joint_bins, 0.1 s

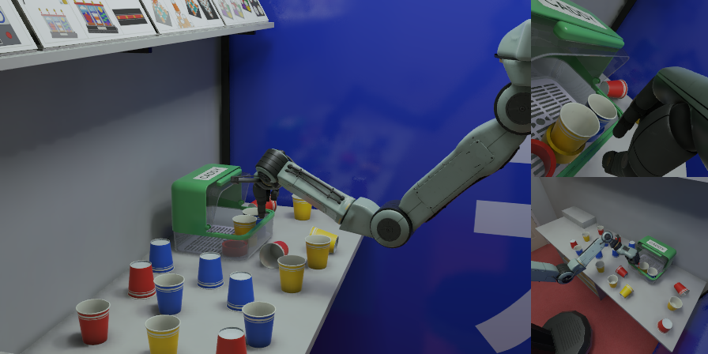R joints -5 35 79 -48 -84 57, 790 -102 139, 19 -26 -95, 47 -82 32, 9, tips 19 36 149, 21 76 150, 8 52 88, -13 49 79. Torso joints 652. Base. Camera -158 1530 742, 48 -84 -26, -87 -50 1

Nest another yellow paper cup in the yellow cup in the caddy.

126 118 148 128 119 122 20 128 128 128 128 128 128 128 128 128 128 128 128 128 128 128 128
